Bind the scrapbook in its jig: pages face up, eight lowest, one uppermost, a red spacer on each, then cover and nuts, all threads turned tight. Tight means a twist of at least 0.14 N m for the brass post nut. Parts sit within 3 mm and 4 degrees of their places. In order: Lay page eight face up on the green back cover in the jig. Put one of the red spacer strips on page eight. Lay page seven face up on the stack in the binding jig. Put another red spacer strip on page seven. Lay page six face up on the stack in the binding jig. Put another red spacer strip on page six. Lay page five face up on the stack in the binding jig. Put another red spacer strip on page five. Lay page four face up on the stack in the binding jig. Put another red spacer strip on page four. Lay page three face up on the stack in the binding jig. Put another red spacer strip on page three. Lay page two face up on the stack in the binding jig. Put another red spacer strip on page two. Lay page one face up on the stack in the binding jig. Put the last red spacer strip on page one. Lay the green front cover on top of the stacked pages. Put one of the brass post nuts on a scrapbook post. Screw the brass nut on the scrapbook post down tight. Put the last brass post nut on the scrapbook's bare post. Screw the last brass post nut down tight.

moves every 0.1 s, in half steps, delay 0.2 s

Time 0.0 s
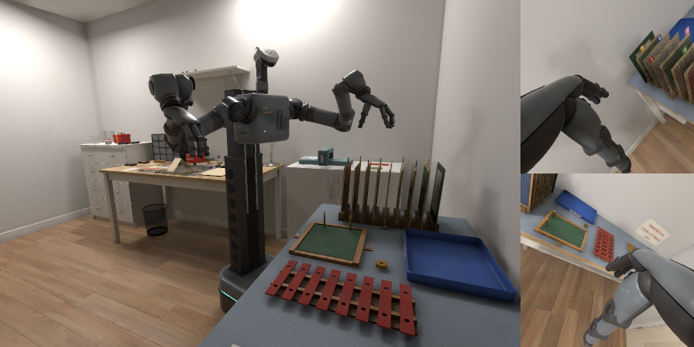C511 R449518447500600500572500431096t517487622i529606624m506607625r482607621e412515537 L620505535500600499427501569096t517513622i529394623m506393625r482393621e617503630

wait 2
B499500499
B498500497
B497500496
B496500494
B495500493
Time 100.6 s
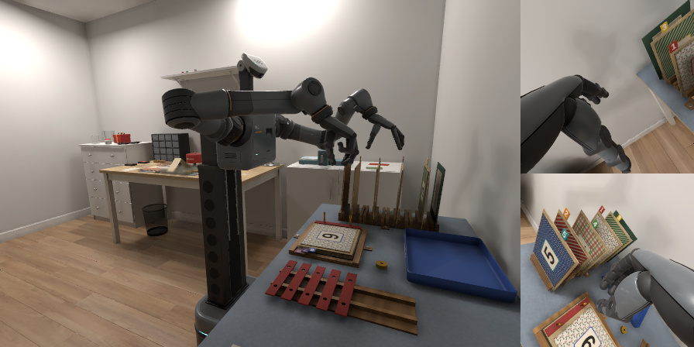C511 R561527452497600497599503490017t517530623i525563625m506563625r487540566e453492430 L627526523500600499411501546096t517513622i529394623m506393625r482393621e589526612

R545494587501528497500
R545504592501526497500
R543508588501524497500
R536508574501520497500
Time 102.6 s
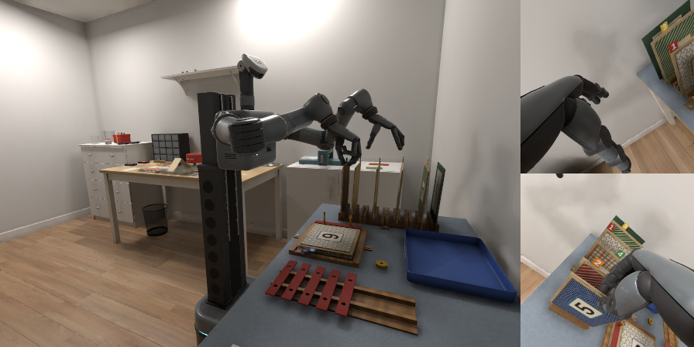C511 R577536483500600500589501455005t517536623i524556625m506557625r487540566e492509430 L627526523500600499411501546096t517513622i529394623m506393625r482393621e589526612

Rt501514495i499492496m500495497r500500498
R499500498t503523490i499488494m500492495r500500497
R497484495t503525489i499487494m500490494
R494464488i499485494m500489494r500500497
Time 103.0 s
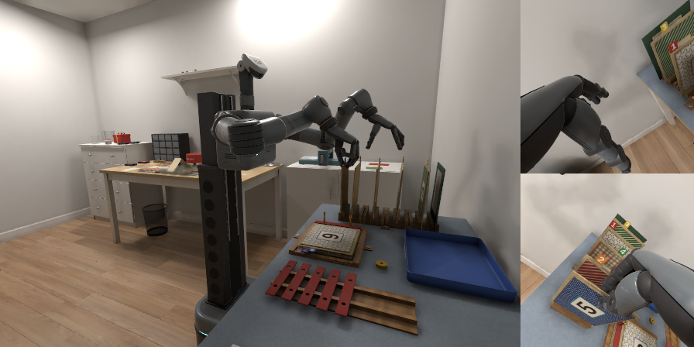C511 R576537483500600500589501455000t517537623i524554625m506554624r487540565e491509430 L627526523500600499411501546096t517513622i529394623m506393625r482393621e589526612

R486446473r500500497e472466490 Le500498500
R480438456
R470440437r500500497
R461446421
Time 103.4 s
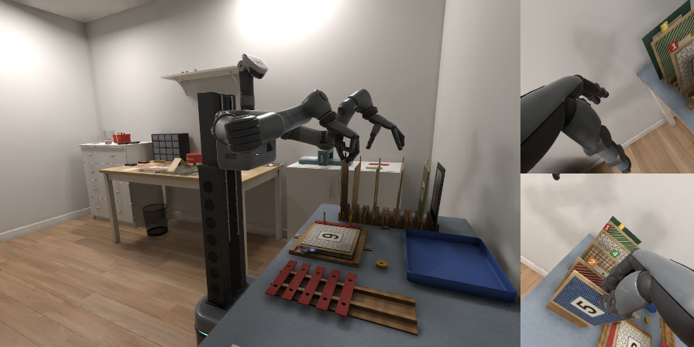C511 R574529479500600500589500455000t516538623i524553625m506554624r487540562e486503428 L627526523500600499411501546096t517513622i529394623m506393625r482393621e589526612

R457462412
R455478408t504524490m500489495r500501498
R457492408504502503500
R459498411508508503500
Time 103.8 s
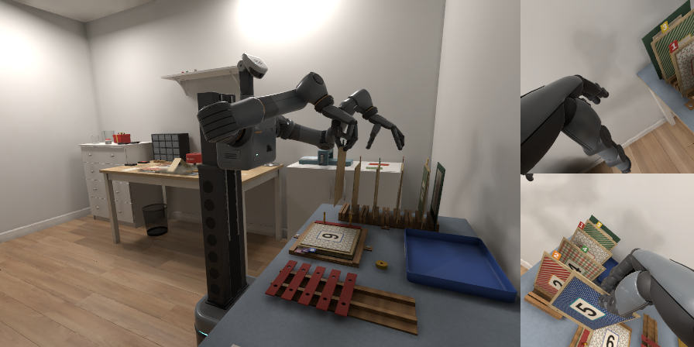C511 R566519462500600501590500455000t516538623i524553625m506554624r487540559e465495427 L627526523500600499411501546096t517513622i529394623m506393625r482393621e589526612

R465504424516514505500r500501499
R471508432522520507500
R474510437525524509500
R475512439526526511500
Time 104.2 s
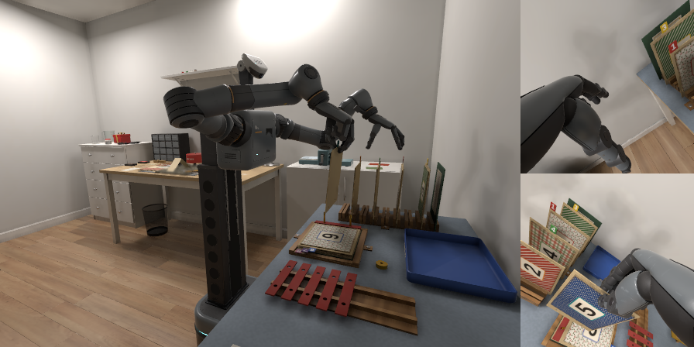C511 R557519444497600509586507450000t517538623i524553625m506553624r487542557e448485433 L627526523500600499411501546096t517513622i529394623m506393625r482393621e589526612

R478514444528524510500
R477518447528524510500
R476522445528526510500
R478524448527526509500
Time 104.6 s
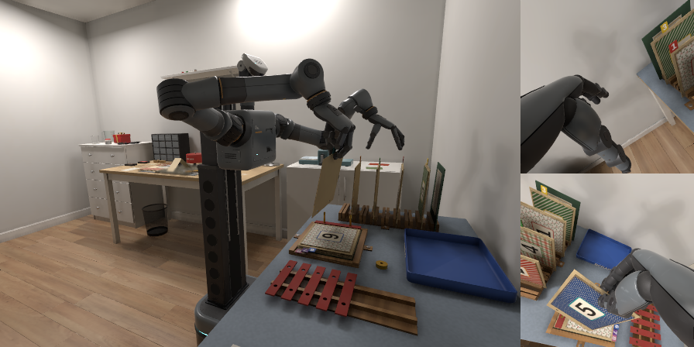C511 R552522432494595531575524438000t517538623i524553625m506553624r487542557e445482435 L627526523500600499411501546096t517513622i529394623m506393625r482393621e589526612

R479526450527526509500
R477526451528524510500
R478530453528524510500
R481530454528524510500
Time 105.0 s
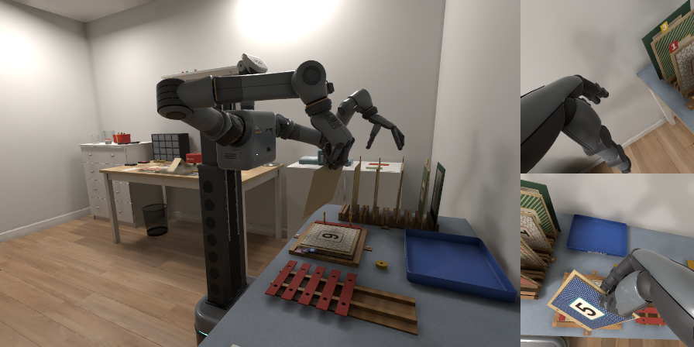C511 R547526423496588548562540432000t517538623i524553625m506553624r487542557e445483435 L627526523500600499411501546096t517513622i529394623m506393625r482393621e589526612

R480530456528526510500
R481534458528526510500e512516492
R482536462528524510500
R483536464527524509500
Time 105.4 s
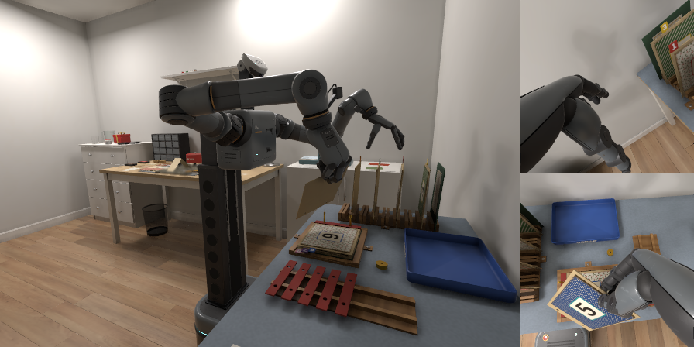C511 R542533413502573568543561434000t517538623i524553625m506553624r487542557e447488432 L627526523500600499411501546096t517513622i529394623m506393625r482393621e589526612

R482540464528524510500
R483540466528524510500
R484544470528526510500
R485544472528526510500
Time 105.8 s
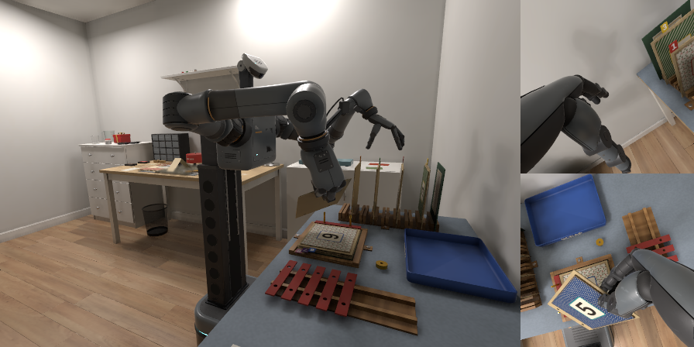C511 R539541405511557581527577442000t517538623i524553625m506553624r487542557e450494430 L627526523500600499411501546096t517513622i529394623m506393625r482393621e589526612

R485544476527524509500
R486546478527524509500
R487546480528524510500
R489542483528524510500
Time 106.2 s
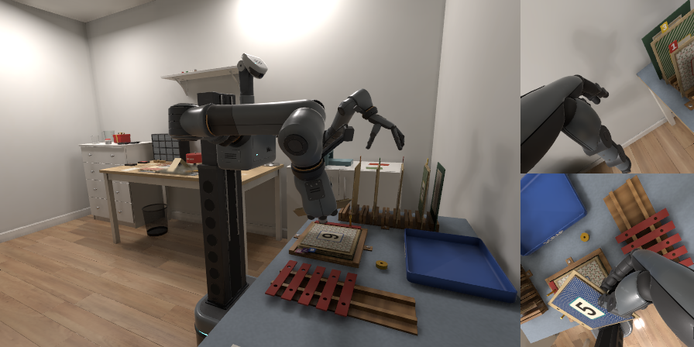C511 R536549400522542588514588454000t517538623i524553625m506553624r487542557e453499429 L627526523500600499411501546096t517513622i529394623m506393625r482393621e589526612

R491538487527524509500
R491536491525522509500
R495526494520518508500
R498514496512510505500
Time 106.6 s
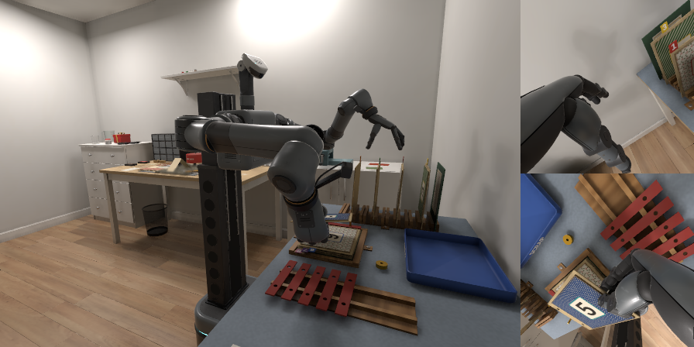C511 R534559396538524590499597475000t517538623i524553625m506553624r487542557e458507428 L627526523500600499411501546096t517513622i529394623m506393625r482393621e589526612

R499506498505504502500
hold
hold
hold
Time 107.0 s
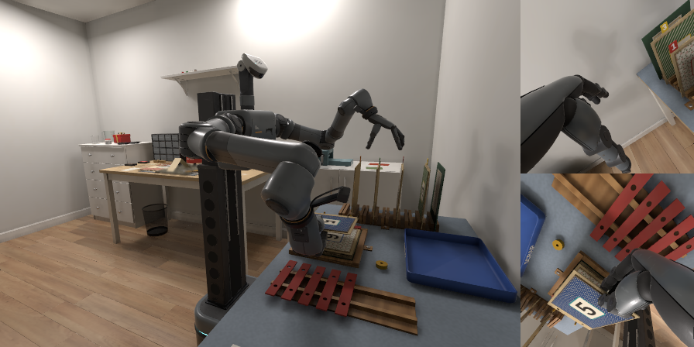C511 R534562395543518588495598483000t517538623i524553625m506553624r487542557e459509428 L627526523500600499411501546096t517513622i529394623m506393625r482393621e589526612

R506494515498502501500
R513490529
R518488538499502503500
R520492544
